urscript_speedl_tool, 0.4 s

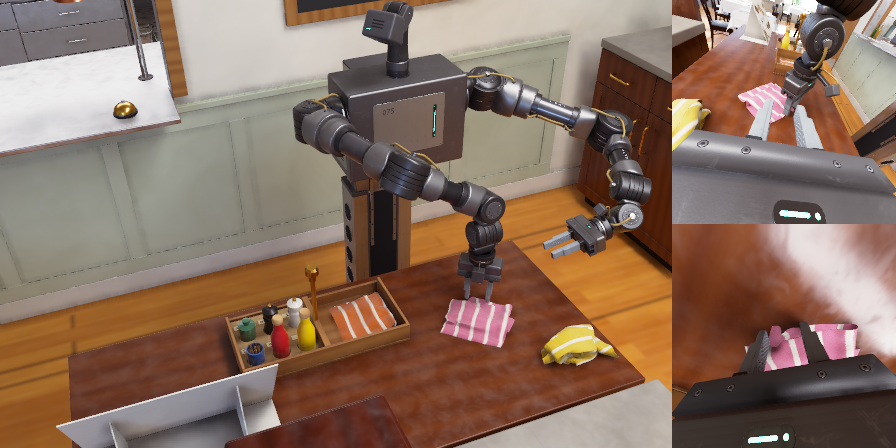R 328 1255 1432, -1 100 -2, 95 0 -32, 44. L 510 1107 1432, -93 26 -25, -26 0 97, 31. Base. Camera 1272, -3 57 82, 100 4 0

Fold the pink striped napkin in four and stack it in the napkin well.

speedl(in_tool([0.000, 0.001, 0.009, 0.00, 0.00, 0.00]), a=5) # right
rq_move(153) # right
speedl(in_tool([0.000, 0.000, 0.000, 0.00, 0.00, 0.00]), a=5) # left
rq_move(184) # left
set_base([0.000, 0.000, 0.000])
